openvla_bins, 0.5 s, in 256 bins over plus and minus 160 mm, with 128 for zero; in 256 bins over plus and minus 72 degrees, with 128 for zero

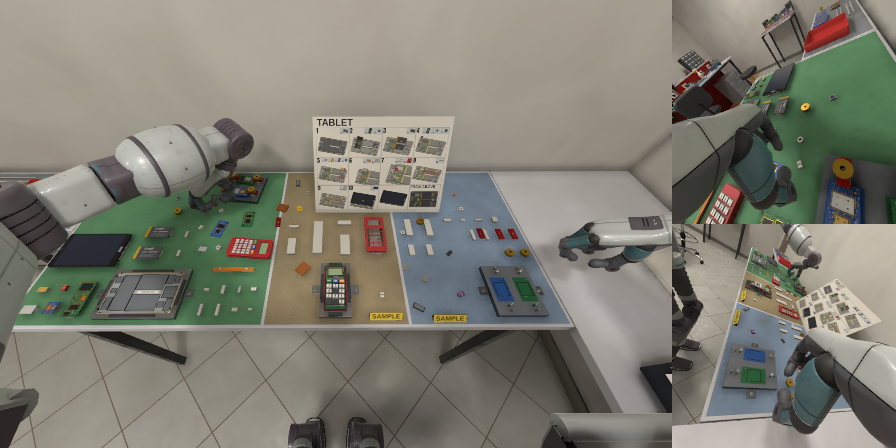R 578 88 599, 0 60 80, -90 -34 25, 12, tips 24 35 133, 26 80 135, 9 54 93. L -385 -57 825, 0 61 80, 83 -45 34, 17, tips 24 -32 133, 26 -85 135, 8 -54 93. Base. Head 0 53. Camera 666, 0 -60 -80

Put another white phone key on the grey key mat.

128 128 128 128 128 128 25 128 128 128 128 128 128 128 128 128 121 133 153 128 128 128 19 127 124 128 129 135 128 128 128 128 128 128 128 128 128
